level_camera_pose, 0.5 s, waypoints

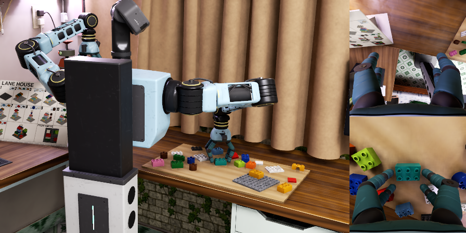R 199 673 1782, 0 100 0, -99 0 -10, 55, tips 19 -36 131, 19 36 131, -19 35 131, -19 -35 131. L -370 347 1969, 0 100 0, 94 0 -33, 112, tips 19 66 131, 19 -66 131, -19 -66 131, -19 66 131. Base. Camera 1453, 0 27 96, 100 -1 0
R550668696500600500401500490055t500500500i500500500m500500500r500500500 L408587742500600500594500467112t500500500i500500500m500500500r500500500 B500500500

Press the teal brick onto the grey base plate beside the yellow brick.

R550668696500600500401500490029t500517498i500476496m500477496r500523496
